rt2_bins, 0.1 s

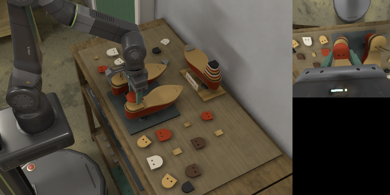R 421 -189 1031, 0 0 -100, 0 100 0, 52. Base. Camera 106 -909 1919, 29 59 -76, 90 -44 0

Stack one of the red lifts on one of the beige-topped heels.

0 128 128 124 128 128 128 160 128 128 128
